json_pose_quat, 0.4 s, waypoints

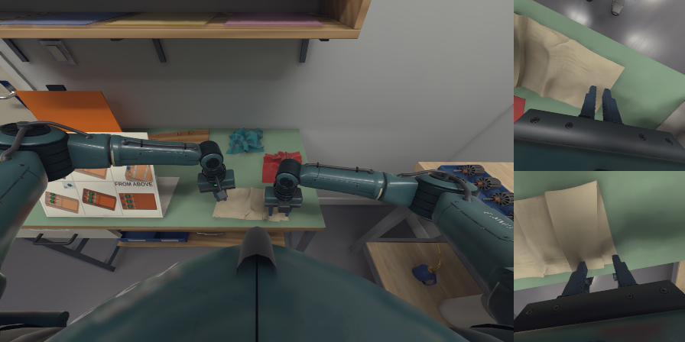R 404 -77 30, 0 3 -100, -2 -100 -3, 47. L 451 127 53, 1 1 -100, -16 99 0, 13. Base. Head 0 48. Camera 108 0 575, 67 0 -74, 0 -100 0
{"right": {"position": [0.404, -0.077, 0.030], "rotation": [0.017, -1.000, 0.009, 0.001], "gripper": 0.047}, "left": {"position": [0.451, 0.127, 0.053], "rotation": [0.005, -0.081, 0.997, 0.002], "gripper": 0.013}, "base": [0.000, 0.000, 0.000], "head": [0.000, 0.837]}

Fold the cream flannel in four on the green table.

{"right": {"position": [0.404, -0.078, 0.013]}, "left": {"position": [0.451, 0.128, 0.053], "rotation": [0.006, -0.081, 0.997, 0.002]}, "head": [0.001, 0.837]}
